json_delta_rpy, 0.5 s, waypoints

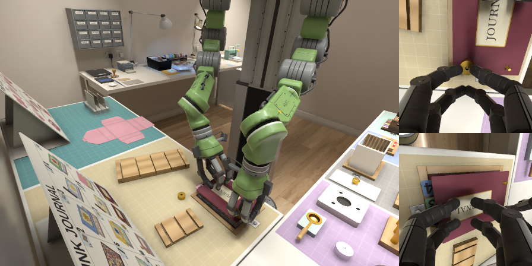R 478 137 51, 7 50 -87, 13 86 50, 15, tips 18 -15 146, 18 16 147, -18 16 147, -18 -16 146. L 531 258 52, 1 0 -100, -99 12 -1, 9, tips 19 13 145, 18 -12 145, -18 -5 145, -18 5 145. Base. Camera 932 397 518, -69 -52 -49, -62 78 5

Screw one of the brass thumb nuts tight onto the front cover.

{"right": {"position": {"x": -0.9, "y": -0.6, "z": -3.5}, "rotation": {"roll": -0.1, "pitch": 0.0, "yaw": 0.0}, "grip": 0.17, "thumb": {"thumb_x": 1.0, "thumb_y": -7.0, "thumb_z": 3.0}, "index": {"index_x": 0.0, "index_y": -0.1, "index_z": 0.0}, "middle": {"middle_x": 0.0, "middle_y": -0.1, "middle_z": 0.0}, "ring": {"ring_x": 0.0, "ring_y": -0.2, "ring_z": 0.0}}, "left": {"position": {"x": 6.4, "y": -3.3, "z": -1.8}, "rotation": {"roll": 0.3, "pitch": 0.1, "yaw": -25.3}, "grip": 0.00, "thumb": {"thumb_x": -0.8, "thumb_y": -21.0, "thumb_z": -11.0}, "index": {"index_x": 0.0, "index_y": 33.1, "index_z": -19.9}, "middle": {"middle_x": 0.0, "middle_y": 34.1, "middle_z": -24.1}, "ring": {"ring_x": 0.0, "ring_y": -34.1, "ring_z": -24.1}}, "base": {"forward": -0.2, "left": 0.0, "turn_left": 0.0}}
